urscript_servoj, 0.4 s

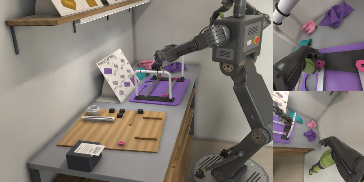R joints 51 79 -7 129 -94 103 -139, 354 -346 410, -1 0 -100, 100 -1 -1, 96, tips 15 -12 123, 21 106 124, 4 106 125, -13 107 122, -28 104 102. L joints 65 4 -79 42 62 -40 7, 645 -15 43, 0 -1 -100, -84 55 0, 11, tips 0 -28 125, 30 -65 126, 7 -45 70, -10 -42 62, -21 -41 56. Torso joints 466. Base. Camera -748 1549 742, 68 -64 -36, -70 -71 -5
servoj([0.8941, 1.3812, -0.1232, 2.2581, -1.6328, 1.7940, -2.4219]) # right
rq_move(0) # right
set_thumb([0.015, -0.012, 0.123]) # right
set_index([0.021, 0.106, 0.124]) # right
set_middle([0.004, 0.106, 0.125]) # right
set_ring([-0.013, 0.107, 0.122]) # right
set_little([-0.028, 0.104, 0.102]) # right
servoj([1.1307, 0.0615, -1.3764, 0.7244, 1.0836, -0.7040, 0.1288]) # left
rq_move(225) # left
set_thumb([0.000, -0.028, 0.125]) # left
set_index([0.030, -0.065, 0.126]) # left
set_middle([0.007, -0.045, 0.070]) # left
set_ring([-0.010, -0.042, 0.062]) # left
set_little([-0.021, -0.041, 0.056]) # left
set_torso([0.466])
set_base([0.000, 0.000, 0.0000])

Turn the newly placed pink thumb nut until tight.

servoj([1.1298, 0.0609, -1.3759, 0.7220, 1.0847, -0.7027, 0.1261]) # left
rq_move(227) # left
set_thumb([0.016, -0.031, 0.123]) # left
set_index([0.016, -0.061, 0.124]) # left
set_ring([-0.010, -0.042, 0.061]) # left
set_base([0.000, 0.000, 0.0001])
